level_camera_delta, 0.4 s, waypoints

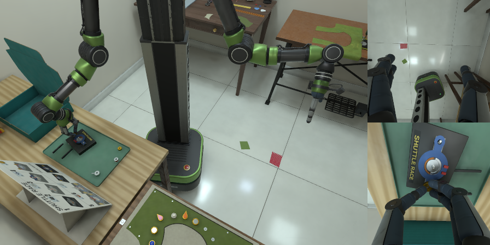R -615 959 772, 0 100 0, -39 0 -92, 3, tips 0 -12 144, 12 8 147, -12 8 147. L 549 756 716, 14 99 -9, -56 0 -83, 126, tips 0 75 145, 12 -74 147, -12 -74 147. Base. Camera 1022, -2 76 65, 100 3 0

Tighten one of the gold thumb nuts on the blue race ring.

R500501500500619500497t500515493i500486493m500485493 L500500500500500500500 B500500500
